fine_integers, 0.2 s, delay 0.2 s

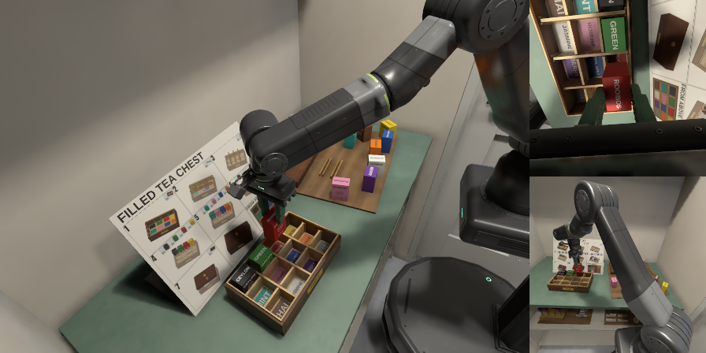R 593 353 156, 0 -1 -100, 98 -18 0, 33. Base. Camera 348 755 667, 41 -65 -64, -89 -45 -11
59286,35282,15575,24052,20143,-49,3303,0,0,0

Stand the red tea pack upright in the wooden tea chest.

59367,35282,11140,24058,20151,33,105,-3,0,4
